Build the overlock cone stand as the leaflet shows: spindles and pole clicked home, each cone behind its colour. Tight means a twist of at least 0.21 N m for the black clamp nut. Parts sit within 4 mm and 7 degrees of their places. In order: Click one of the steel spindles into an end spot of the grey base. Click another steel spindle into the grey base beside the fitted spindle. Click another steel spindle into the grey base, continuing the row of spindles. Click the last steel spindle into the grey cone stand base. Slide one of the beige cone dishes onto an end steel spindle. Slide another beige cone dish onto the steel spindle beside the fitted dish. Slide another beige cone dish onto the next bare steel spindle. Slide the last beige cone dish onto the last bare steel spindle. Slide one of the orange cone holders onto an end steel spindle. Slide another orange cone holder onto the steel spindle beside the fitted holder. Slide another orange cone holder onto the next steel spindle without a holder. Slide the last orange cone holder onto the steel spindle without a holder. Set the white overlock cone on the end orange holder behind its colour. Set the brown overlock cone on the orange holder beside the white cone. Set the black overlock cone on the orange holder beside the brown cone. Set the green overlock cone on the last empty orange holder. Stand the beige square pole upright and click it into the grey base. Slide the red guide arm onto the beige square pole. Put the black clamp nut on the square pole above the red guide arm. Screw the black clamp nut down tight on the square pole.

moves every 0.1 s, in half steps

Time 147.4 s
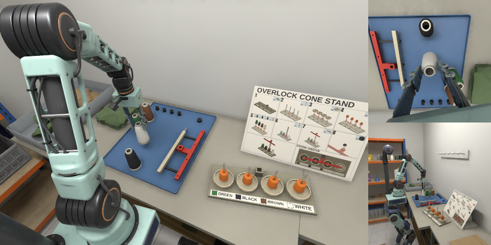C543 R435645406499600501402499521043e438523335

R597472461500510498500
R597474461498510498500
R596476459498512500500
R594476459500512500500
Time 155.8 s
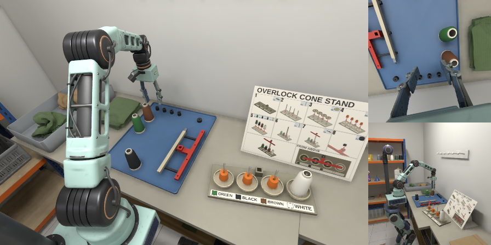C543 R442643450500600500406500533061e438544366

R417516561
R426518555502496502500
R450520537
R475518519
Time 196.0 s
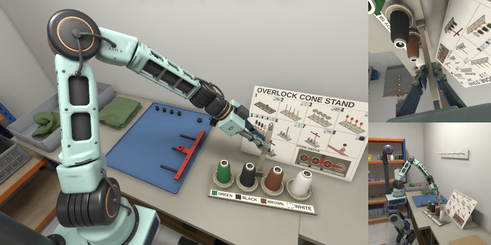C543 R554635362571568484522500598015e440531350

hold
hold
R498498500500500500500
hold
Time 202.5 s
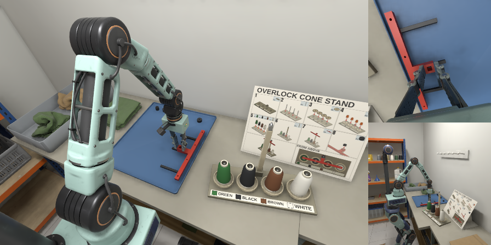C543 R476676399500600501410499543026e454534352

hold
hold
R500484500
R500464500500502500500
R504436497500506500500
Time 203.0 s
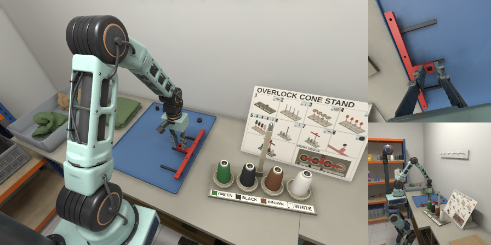C543 R476672399500600501410499543025e453532350

R511414496500512500500
R521400492500524500500
R530398487498532500500
R539400481498534500500
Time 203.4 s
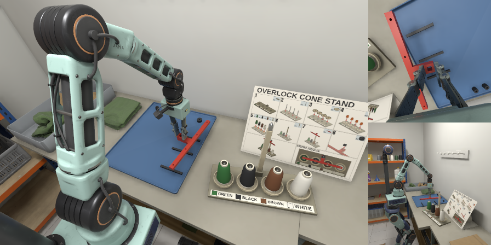C543 R480651397500600501418499557025e448525337

R549404479500536500500
R555408476500536500500
R558412474498536498500
R564416473498536498500
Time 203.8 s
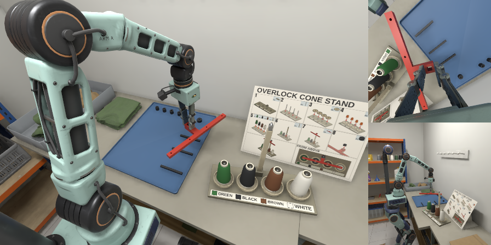C543 R491631391500600501437499577025e446520327

R570420470500534500500
R574426469500534500500
R575428467500536500500
R575432467498536500500
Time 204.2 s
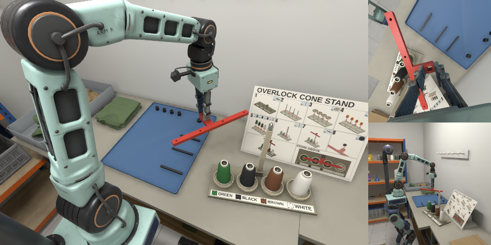C543 R507613384500600502460498591025e448520323

R579434464498536498500
R583440463500534498500
R585442463500534498500
R587446463500536500500
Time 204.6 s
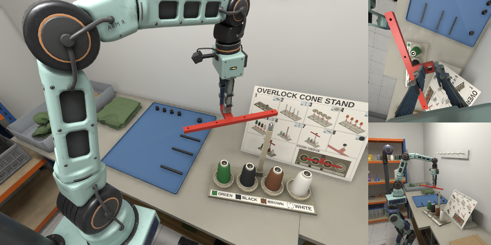C543 R525599376500600501486499599025e453521325

R589450462500536500500
R592454460500536498500
R594460457500534498500
R587478461500526500500
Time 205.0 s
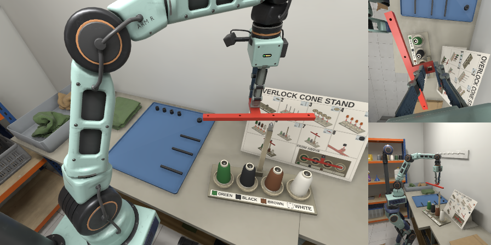C543 R545589367500600501513499599025e465526330

R577496466500518500500
R551512479500510498500
R523520490
R506514497
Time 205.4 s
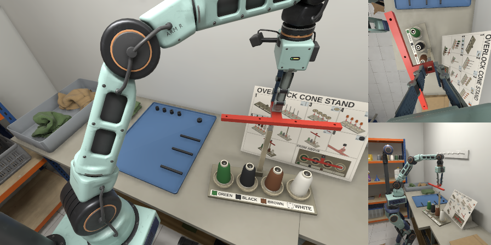C543 R556591361500600501522499598025e474531332

hold
hold
hold
R498510500
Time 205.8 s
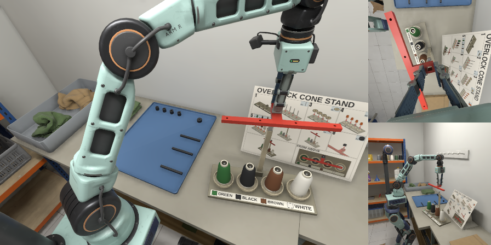C543 R557592361501600501521499598025e474531332

R498524500
R498542500
R500556500
R500554500
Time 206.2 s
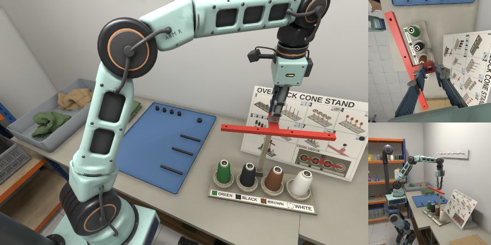C543 R556602361500600501521499598025e473531332

R500542500
R500534500
R500530500
R498524500
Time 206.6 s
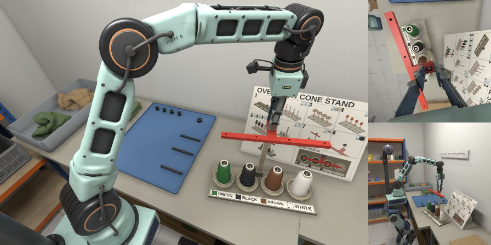C543 R556609361501600501521499598025e473531333

R498516500
R500506500
hold
hold
R500504500500500500512
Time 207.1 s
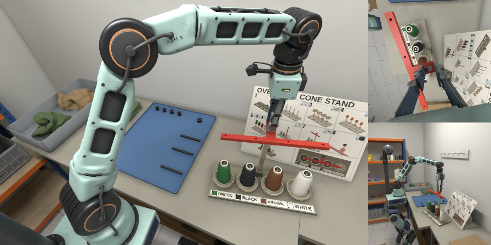C543 R556610361501600501521499598025e473531333

hold
hold
hold
R500494498
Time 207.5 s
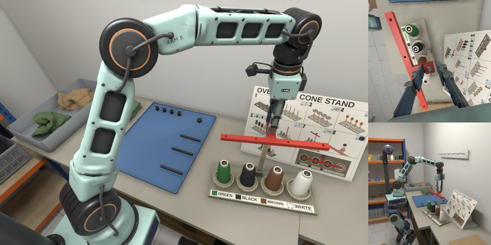C543 R556610362501600501521499598037e473531333

R500480500
R497468505
R492462514
R480472534500496500500
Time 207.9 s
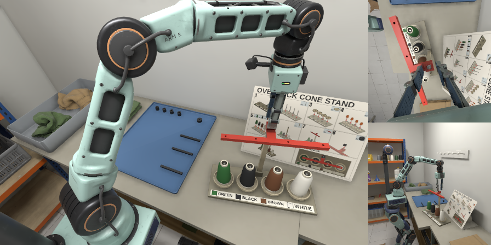C543 R555605363501600501521499598038e472531333

R464494559500488500500
R450518576498480500504
R447532580498476500500
R447538580500472500500
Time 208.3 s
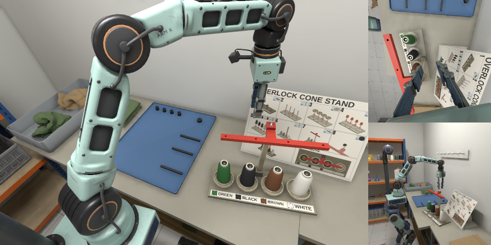C543 R546607378500600501508499600042e468531337

R447542580500470500500
R447544580500472500500
R449548580502472500500
R451550578502472502500
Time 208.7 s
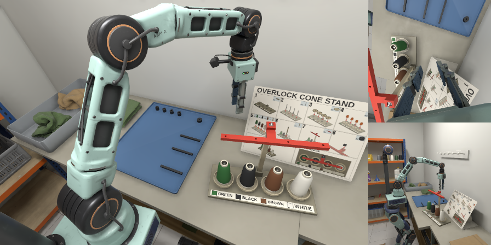C543 R535617395501600501486500599042e465532343

R450550576500472502500
R452552575500472500500
R450554576502472500500
R452556571502472500500
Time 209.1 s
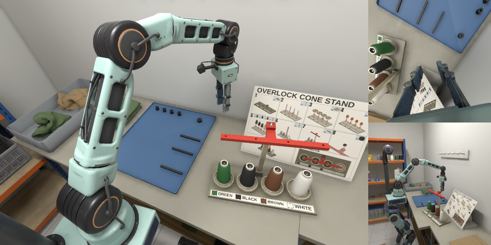C543 R524628412500600500466500594042e464537351

R454558571500472500500
R454560573500470500500
R454560573502472500500
R455562569502472500500
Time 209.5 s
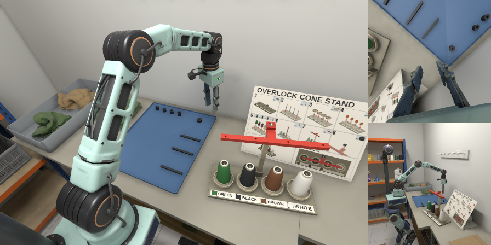C543 R514641428500600500446500584042e464545361

R457566566502472500500
R456570564502472500500
R460574562500472500500
R465576555500474500500
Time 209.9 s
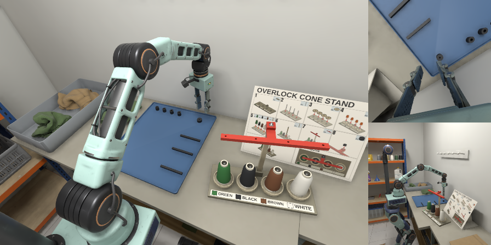C543 R504656442500600500429500571042e463557371

R473578543502480500500
R480566528502488500500
R490548514
R497528505
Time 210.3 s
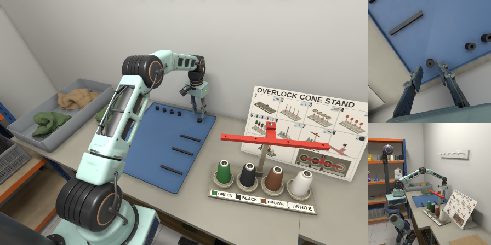C543 R500671449500600500422500563042e464567377

R500512500
hold
hold
R500506500
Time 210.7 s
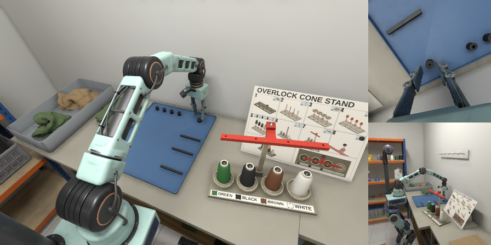C543 R500672449500600500423500563042e464568377

R500514500
R500528500
R500534500
R500530500
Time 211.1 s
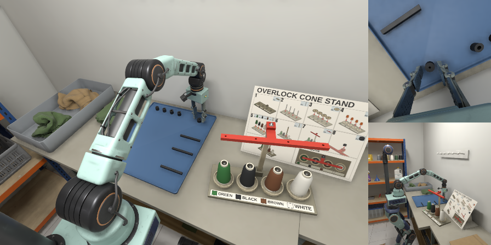C543 R500679449500600500423500563042e464570378

R500518500
R500510500
hold
hold
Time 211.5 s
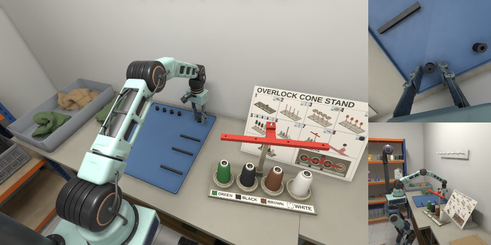C543 R500680449500600500423500563042e464572379

R500498500500500500460
R500500500500500500460
R500500500500500500460
hold
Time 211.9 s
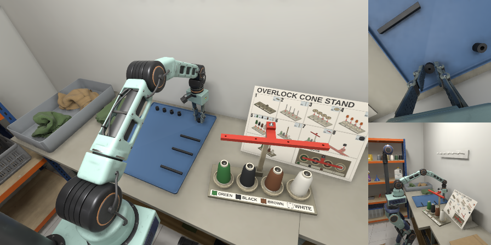C543 R500680449500600500423500563027e464572379

hold
hold
hold
hold
R502486498
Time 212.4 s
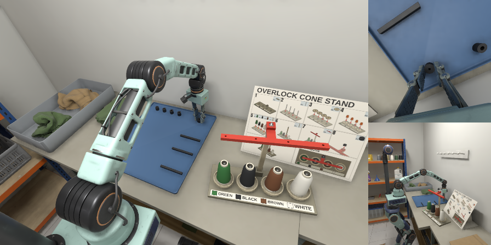C543 R500680449500600500423500563026e464572379

R505470493500498500500
R516452477500492500500
R527438459500486500500
R537428445500476500500
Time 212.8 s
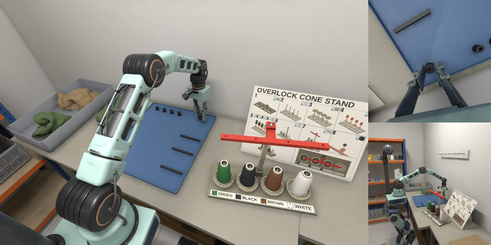C543 R503671444500600501419500559026e465563374

R540426438500468500500
R542428436498466500500
R542428436498464500500
R542430436498464500500
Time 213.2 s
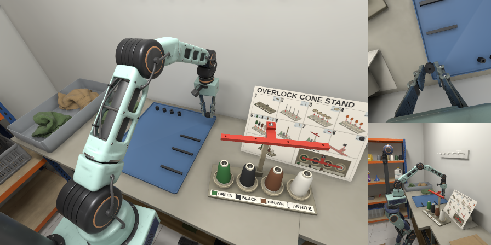C543 R512655430501600502407500536026e469549362

R543430434498464500500
R544432436498464500500
R544432436498464500500
R543432434498464500500
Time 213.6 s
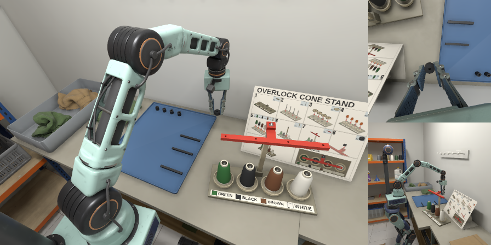C543 R522639416501600501400501509026e471540349

R543432434498464500500
R543432432498464500500
R543434434500464500500
R545434433500464500500
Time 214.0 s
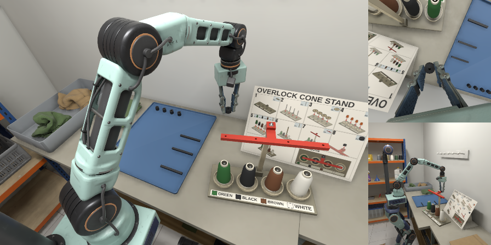C543 R531624401501600501402501482026e472533338

R545434433498464500500
R543434434498464500500
R545434433500462500500
R547436431500462500500
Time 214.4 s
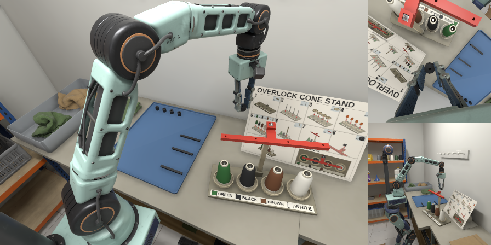C543 R541610386501600501411501455026e473530329

R545438431498464500500
R545438431498464500500
R545440431500466500500
R544448436500476500500
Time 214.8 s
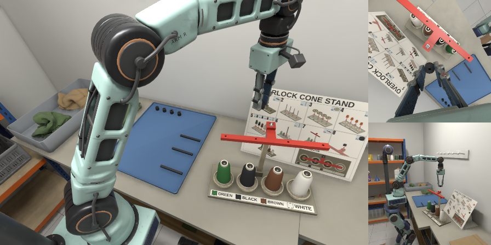C543 R550596371500600502426501433026e476529323

R539460442500484500500
R526484463498492498500
R513502481
hold
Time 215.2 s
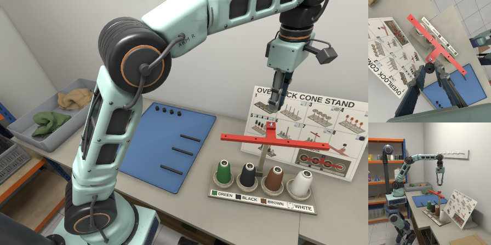C543 R556591362501600501431501427026e478530320

R500502498500500500500
hold
hold
R500508502
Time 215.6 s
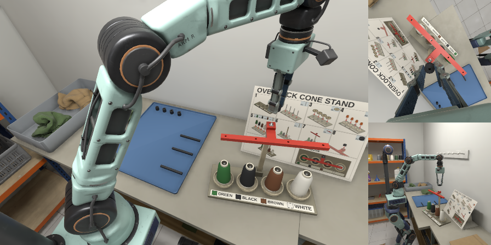C543 R556592361501600501431501427026e478530320

R500518502
R500534500
R500548498
R500548500
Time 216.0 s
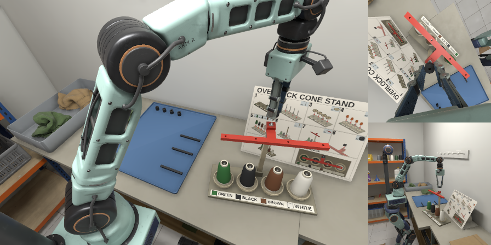C543 R556599362501600501431501427026e478530320

R500538500
R500526500
R500518500
R500514500
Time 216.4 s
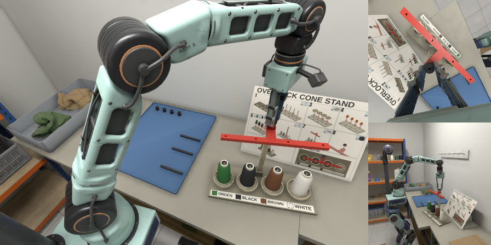C543 R556605362501600501431501427026e478530320

R500512500
hold
R500504500
hold
hold
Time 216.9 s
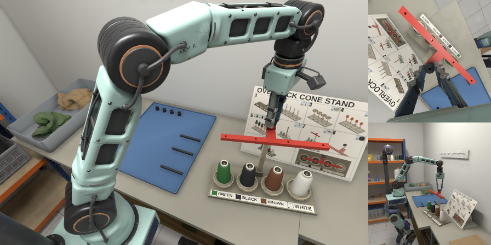C543 R556606361501600501431501427026e478530320

R500504500500544500500
R500504500500586500500
R500504502500602500500
R500504500500604500500
